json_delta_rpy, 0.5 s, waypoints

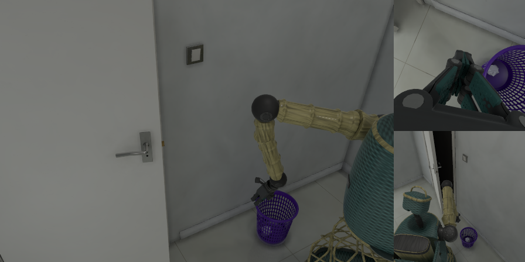R 561 -237 445, 42 -10 -90, -57 -80 -18, 0. Camera 503 1138 1829, 23 -79 -57, -96 -28 0

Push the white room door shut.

{"arm": {"position": {"x": 66.7, "y": 92.4, "z": 60.0}, "rotation": {"roll": -3.2, "pitch": -13.3, "yaw": 2.5}}}
